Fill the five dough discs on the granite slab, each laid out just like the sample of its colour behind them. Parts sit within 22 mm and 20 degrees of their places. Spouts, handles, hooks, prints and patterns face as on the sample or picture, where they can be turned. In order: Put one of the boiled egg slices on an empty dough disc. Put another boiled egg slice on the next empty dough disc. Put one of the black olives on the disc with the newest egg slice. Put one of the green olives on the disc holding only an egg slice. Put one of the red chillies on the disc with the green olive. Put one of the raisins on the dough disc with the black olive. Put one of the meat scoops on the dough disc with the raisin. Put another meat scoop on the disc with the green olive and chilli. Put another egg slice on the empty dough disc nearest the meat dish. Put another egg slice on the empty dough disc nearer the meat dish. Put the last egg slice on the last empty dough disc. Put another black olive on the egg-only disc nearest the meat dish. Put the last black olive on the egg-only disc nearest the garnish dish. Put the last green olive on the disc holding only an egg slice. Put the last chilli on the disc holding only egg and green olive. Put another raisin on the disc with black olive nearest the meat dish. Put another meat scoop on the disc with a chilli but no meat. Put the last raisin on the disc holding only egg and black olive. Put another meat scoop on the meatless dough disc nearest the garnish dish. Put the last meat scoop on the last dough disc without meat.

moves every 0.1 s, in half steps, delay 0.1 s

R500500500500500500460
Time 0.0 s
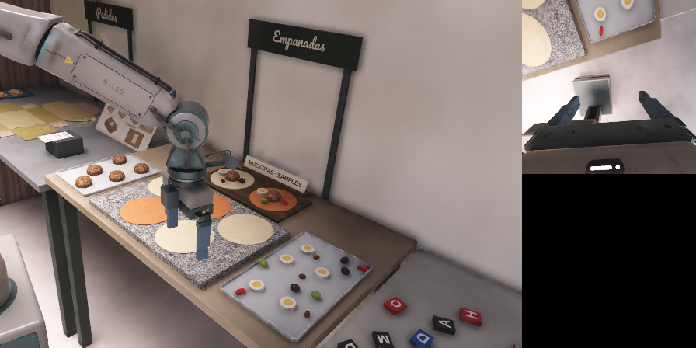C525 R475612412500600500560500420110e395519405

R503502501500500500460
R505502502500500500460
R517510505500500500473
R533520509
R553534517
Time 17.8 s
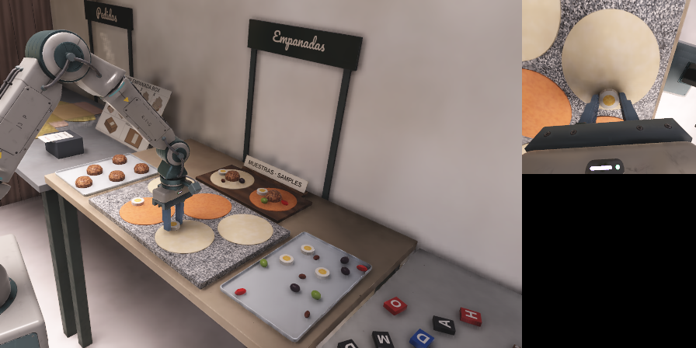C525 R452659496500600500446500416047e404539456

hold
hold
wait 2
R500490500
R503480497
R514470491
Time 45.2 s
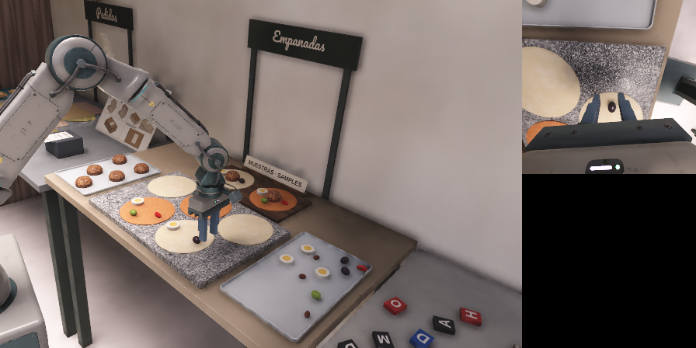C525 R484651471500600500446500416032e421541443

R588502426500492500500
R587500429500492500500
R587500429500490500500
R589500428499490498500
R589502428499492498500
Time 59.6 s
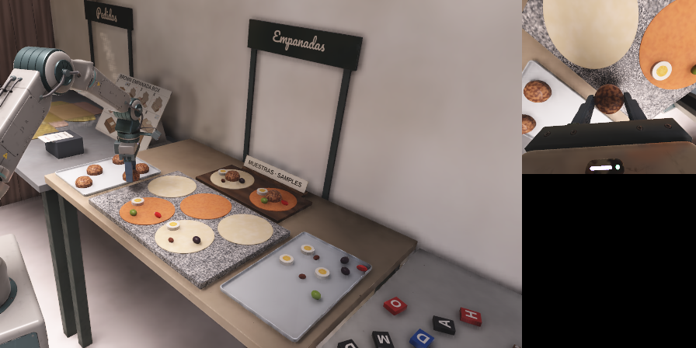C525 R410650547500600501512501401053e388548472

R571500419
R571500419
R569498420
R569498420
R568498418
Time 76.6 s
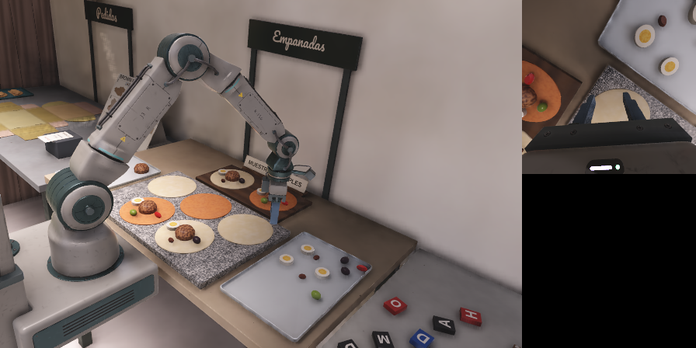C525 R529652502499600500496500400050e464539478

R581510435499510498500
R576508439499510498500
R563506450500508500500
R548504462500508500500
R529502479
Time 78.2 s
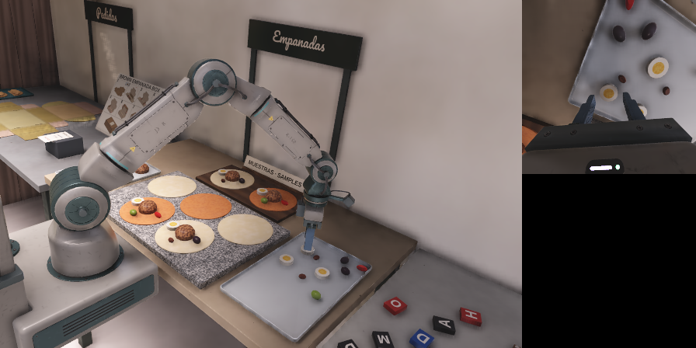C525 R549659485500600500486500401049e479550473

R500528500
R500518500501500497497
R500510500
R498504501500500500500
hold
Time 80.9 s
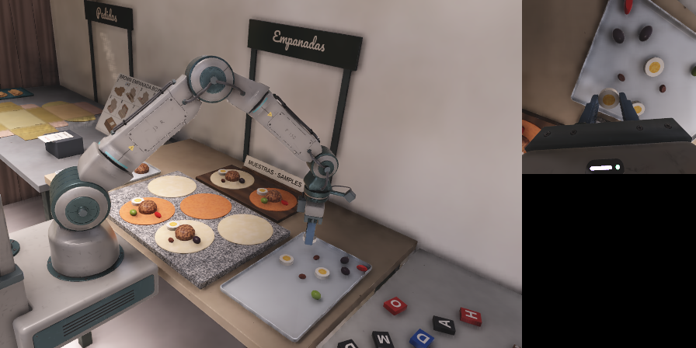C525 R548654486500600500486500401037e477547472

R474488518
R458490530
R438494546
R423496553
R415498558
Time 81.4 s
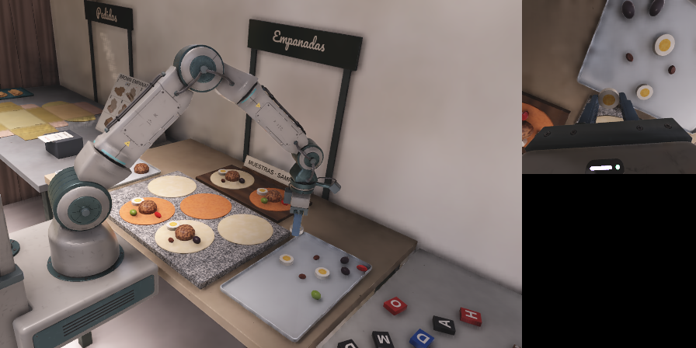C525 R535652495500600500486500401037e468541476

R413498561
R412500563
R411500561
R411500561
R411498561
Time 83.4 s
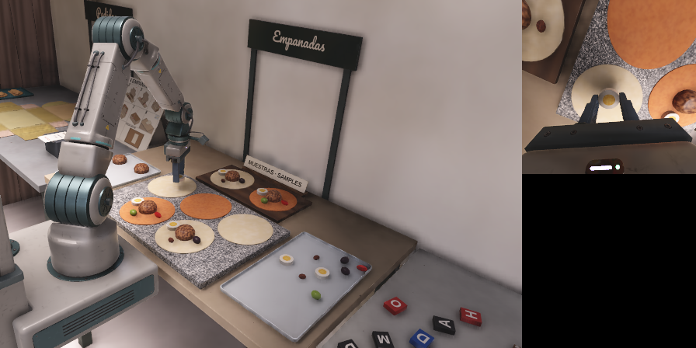C525 R440652561500600500486500401037e418535500

R432516548
R453524534
R471530519
R486526509
R497518503
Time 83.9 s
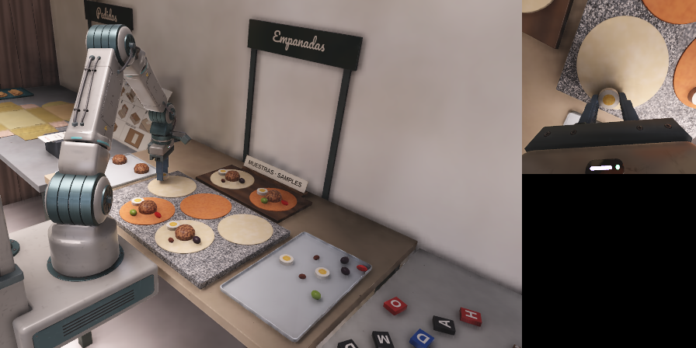C525 R428658569500600500486500401037e413541506

R500510500
R501506497500500500511
hold
hold
hold
R502490499
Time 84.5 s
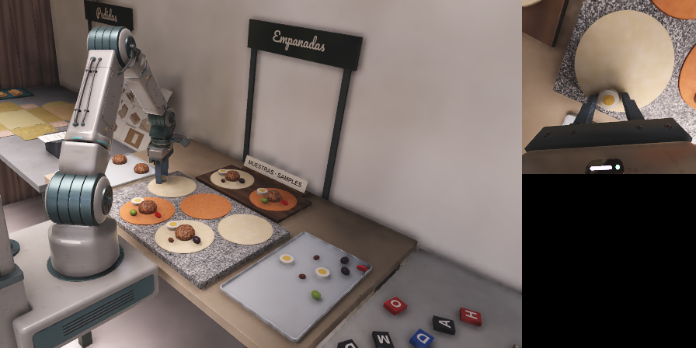C525 R428660569500600500486500401048e413541507

R503478497
R513468489
R525466476
R547476458
R562488442500502500503
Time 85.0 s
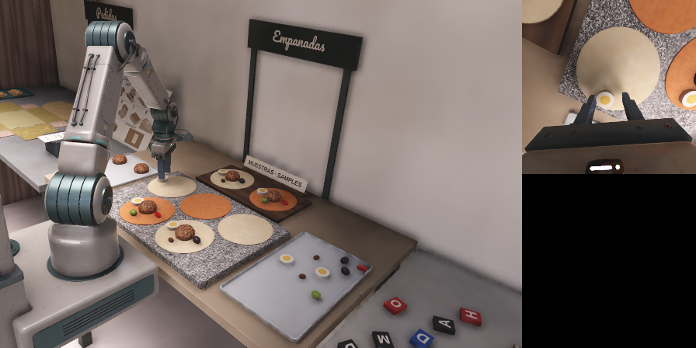C525 R433653564500600500486500401048e416536501

R574496433
R580498427
R583500424
R581500422
R581500424
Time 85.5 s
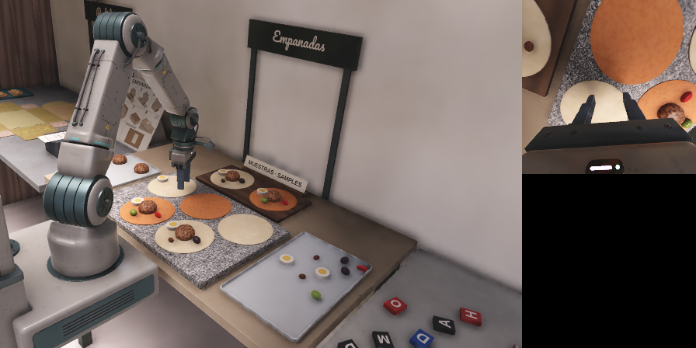C525 R455652544500600500486500401051e425530492

R581500424
R583500424
R582500422
R581498422
R581500424
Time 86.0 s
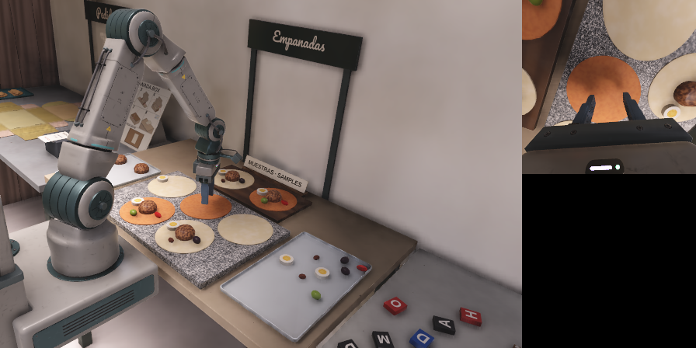C525 R477652524500600500486500401051e436528483

R582500426
R583500424
R583500424
R581500424
R581500424
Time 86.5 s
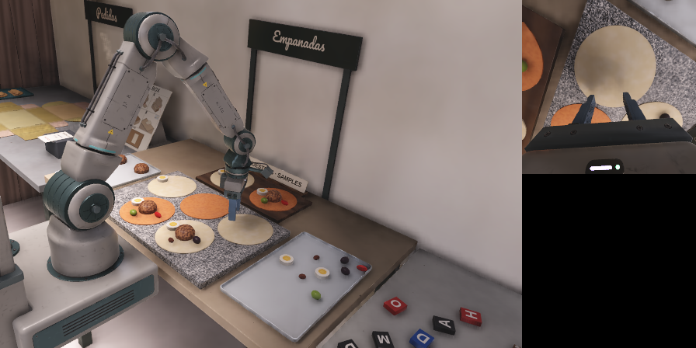C525 R499652503500600500486500401051e447529476

R581500422
R581500424
R581502424
R580502427
R576506428
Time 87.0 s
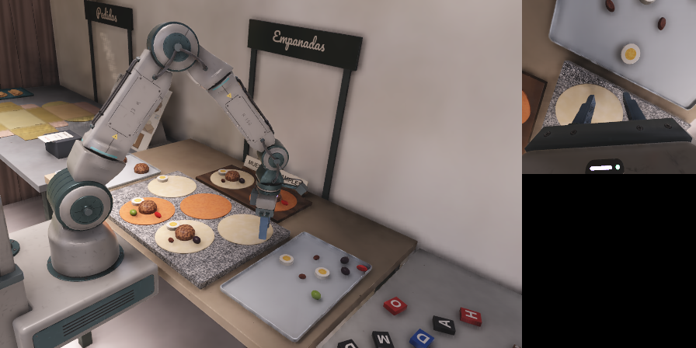C525 R521653483500600500486500401051e460533470

R564508441
R550508455
R529506473
R514502486500500500500
hold
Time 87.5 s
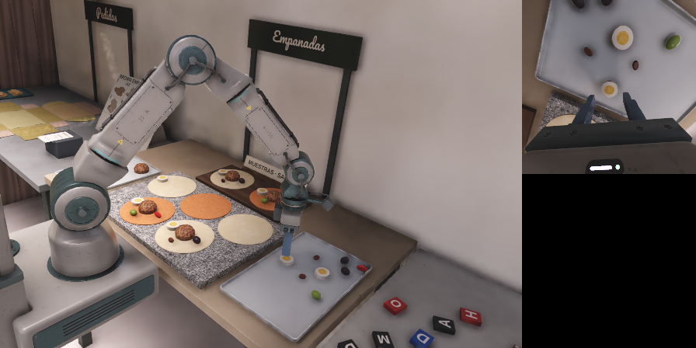C525 R533654472500600500486500401051e468537466

hold
R500500500
hold
R500502500
R500508500
R501518502
R501528502
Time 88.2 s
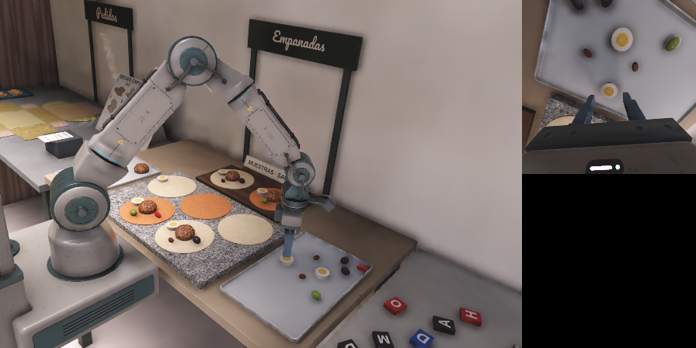C525 R533655472500600500486500401051e469538466

R500534500500500500497
R500532500
R500526500500500500497
R498518501
R500510500
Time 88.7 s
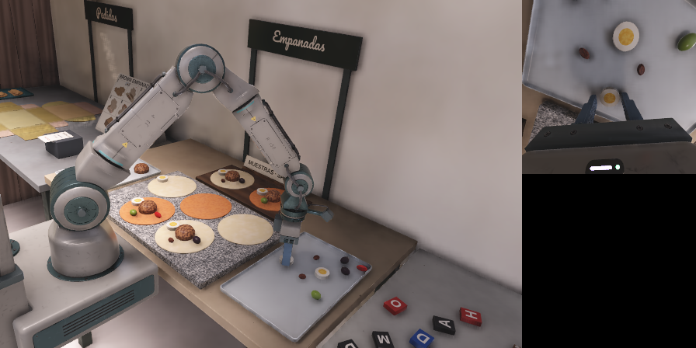C525 R533663472500600500486500401045e473542467

hold
R500500500
R498500501500500500497
R498500501500500500496
hold
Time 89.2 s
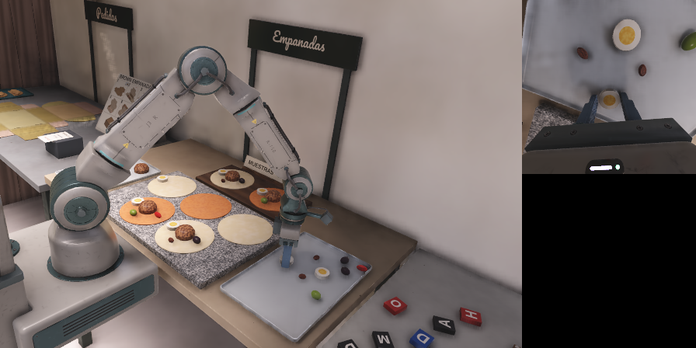C525 R533664472500600500486500401041e473542468

R500500500500500500497
hold
R500500500500500500497
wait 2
R500498500
R500492500
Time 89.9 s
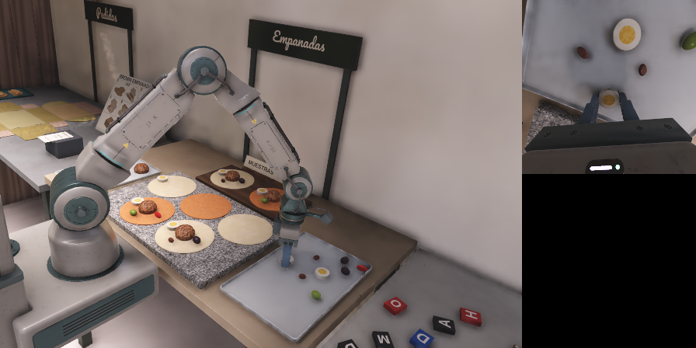C525 R533664472500600500486500401037e473542467

R500482500
R500468500
R502458499
R502462499
R500472500
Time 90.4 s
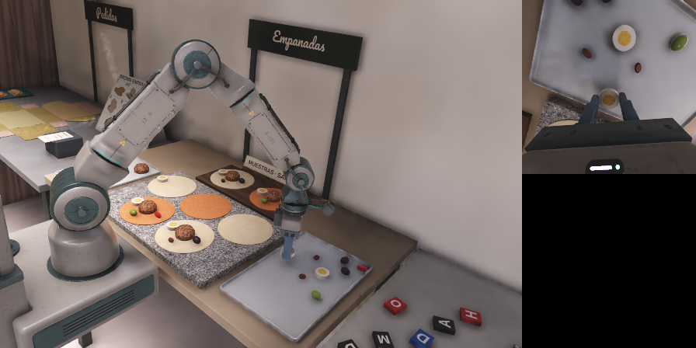C525 R533656472500600500486500401037e469538466

R500486500
R500494500
hold
hold
R497496503
R492492507500498500500
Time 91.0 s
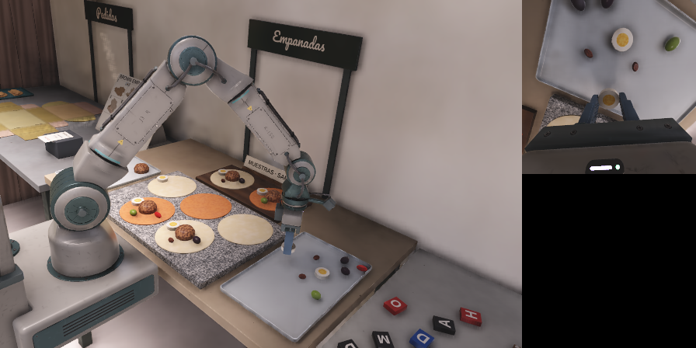C525 R533654472500600500486500401037e468537466

R480488520
R463490534500498500500
R446494551500498500500
R434498564500498500500
R426498571500498500500
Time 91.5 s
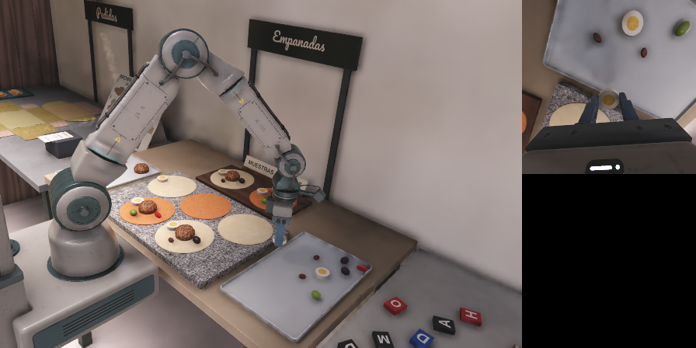C525 R523652481500600500487500401037e460533470

R424500572500498500500
R422500573500496500500
R423500574
R423498574
R423500574501498502500
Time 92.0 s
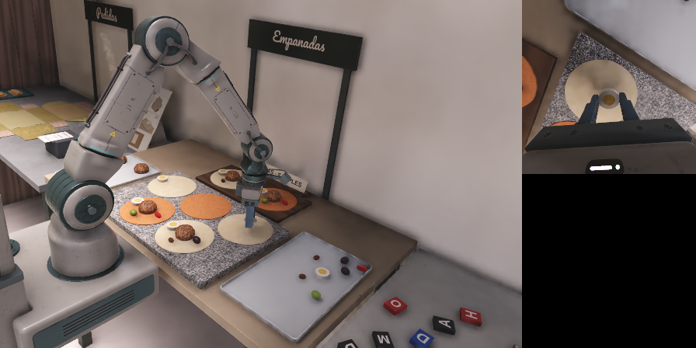C525 R503652501500600500490500401037e447529476

R423500574500496500500
R424500574
R422500573501498502500
R422500573501498502500
R424500574500496500500
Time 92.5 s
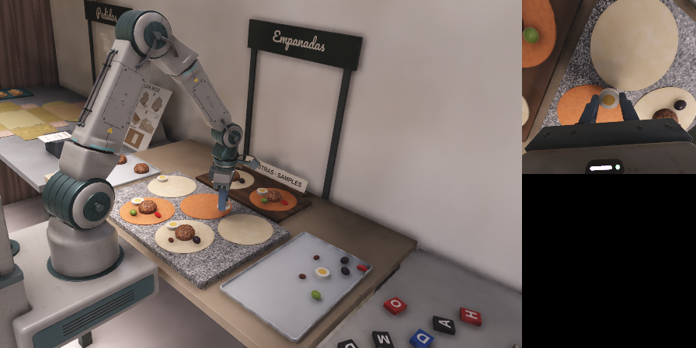C525 R482652521500600500492500400037e437528483

R424502572
R432510565
R445518554501498502500
R461524539
R476528523502498499500
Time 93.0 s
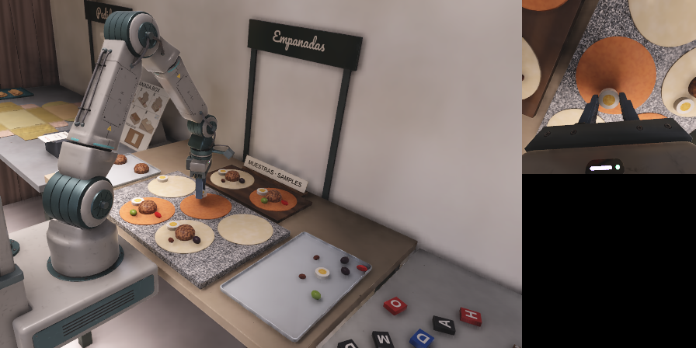C525 R464655538500600499494499400037e431531491

R489524510
R496518501
R500510500
R502506499500500500511
hold
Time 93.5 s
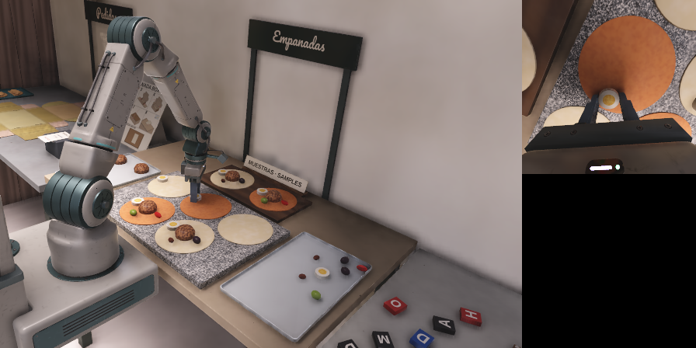C525 R461659540500600500495500400037e431533494

hold
hold
hold
hold
R500490500
R503478497
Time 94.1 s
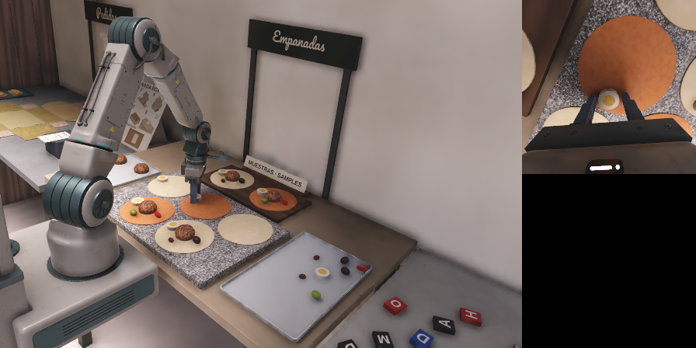C525 R461659540500600500495500400048e431533494

R511468490
R525466480
R542476464
R558488449500500500503
R571498438
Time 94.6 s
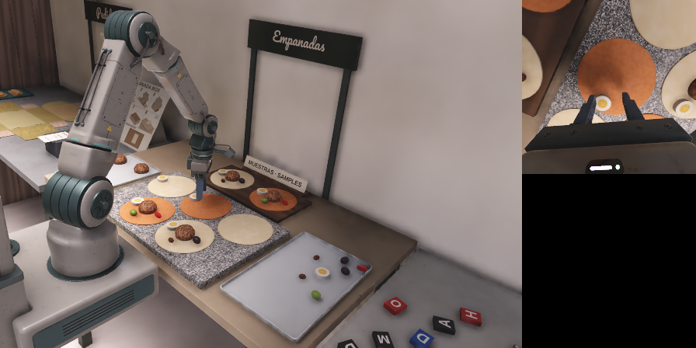C525 R470652533500600500495500400051e433529487

R578500434
R582500432
R581500431
R581500431
R581500431
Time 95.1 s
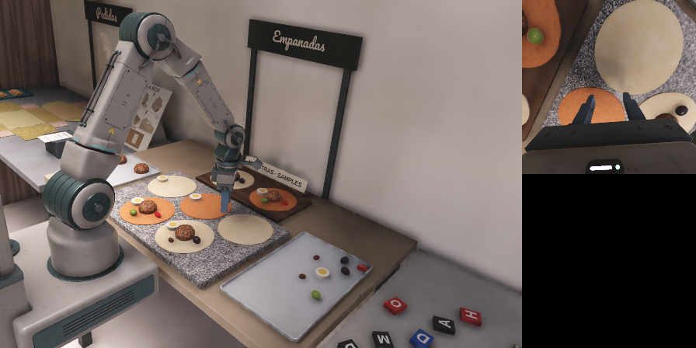C525 R492652514500600500495500400051e444529480

R581500431
R580500431498500501500
R580500433
R580500433
R581500431
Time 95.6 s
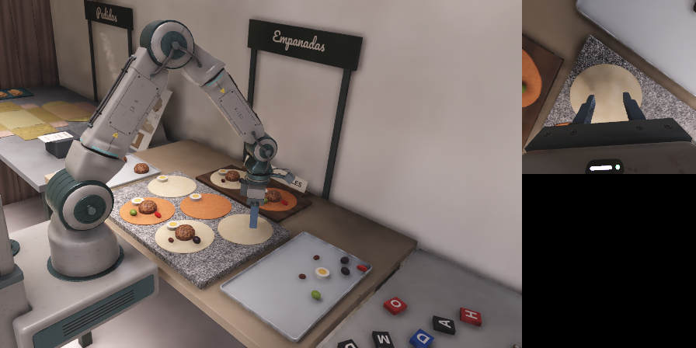C525 R514652496500600500495500400051e456532474

R581500431
R581500431
R580500431
R580502433
R580502433
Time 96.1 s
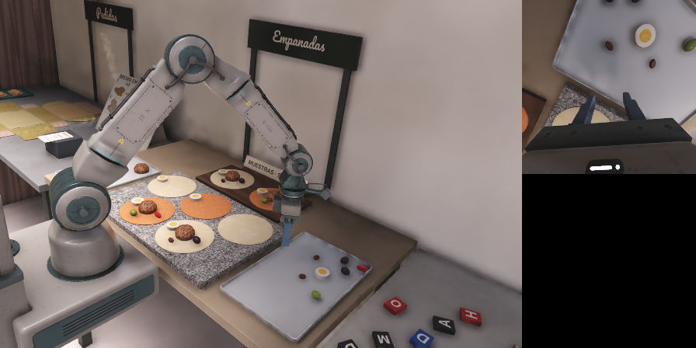C525 R536652477500600500495500400051e469539468

R578504434
R575504437
R562508448
R547508460
R527506475
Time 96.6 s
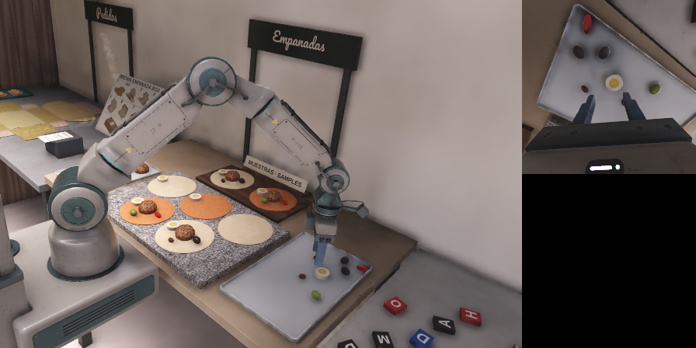C525 R554654462500600500495500400051e481547461

R513502489
hold
R502500499
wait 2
R500508500
R500518500
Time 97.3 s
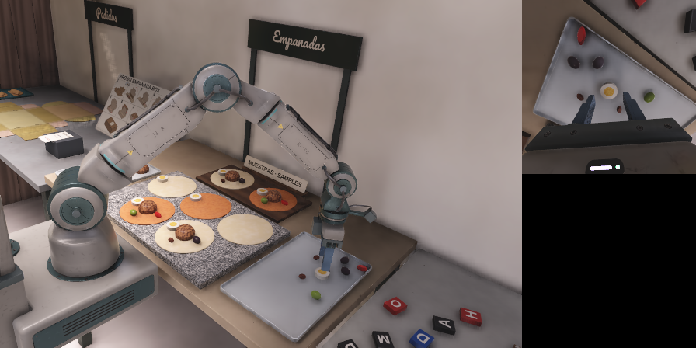C525 R556654461500600499495499400051e483549460

R500528500
R500532500503500501497
R500532500
R500526500500500500497
R498518501
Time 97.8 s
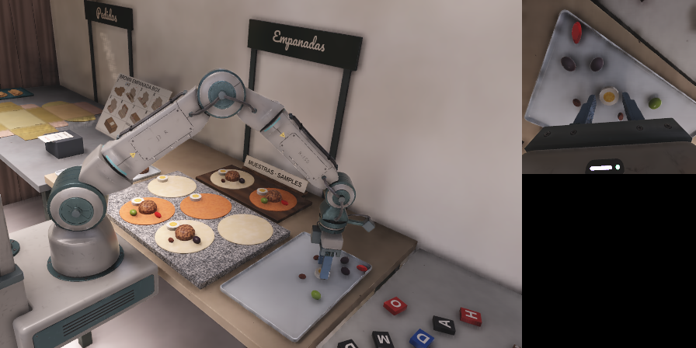C525 R556662460500600500495500400045e486552460

R498510501
hold
R500500500
R500498500500500500497
R500500500500500500496
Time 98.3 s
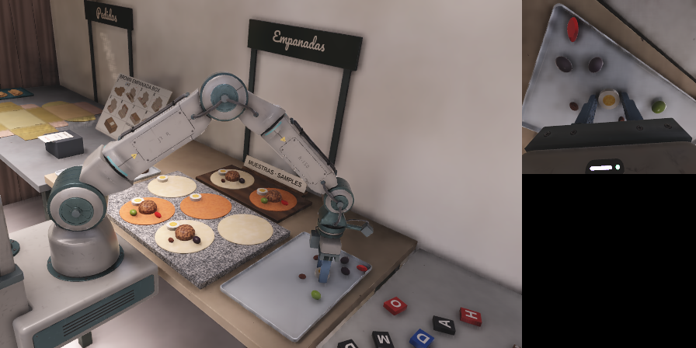C525 R556664461500600500495500400042e486553460

R500500500
R500500500500500500497
hold
R500500500500500500497
hold
hold
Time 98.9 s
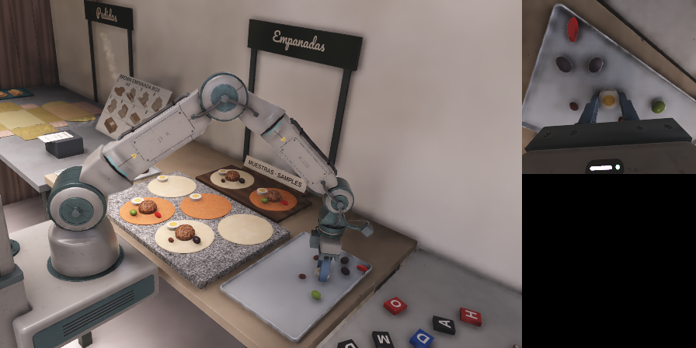C525 R556664461500600500495500400037e486553460

R500498500
R500492500
R500482500
R500468500
R500458500
R500462500
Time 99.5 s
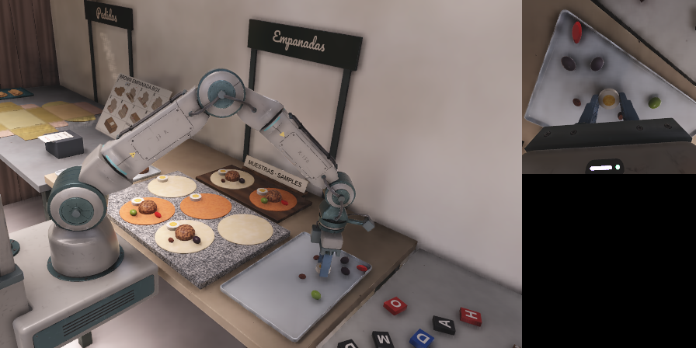C525 R556658461500600500495500400037e484550460

R500472500
R500486500
hold
hold
hold
R497494503
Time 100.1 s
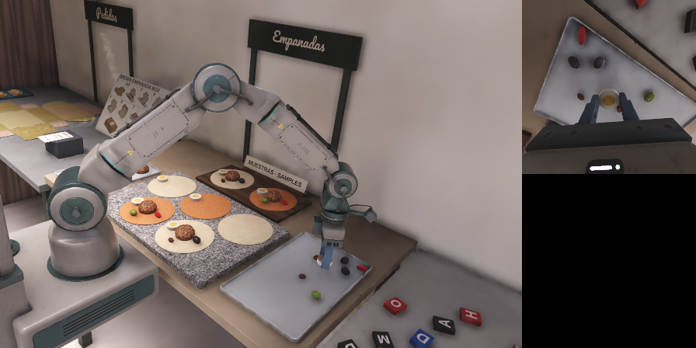C525 R556654461500600500495500400037e482548460

R490490508
R475488520
R459490534
R440494551
R424496561
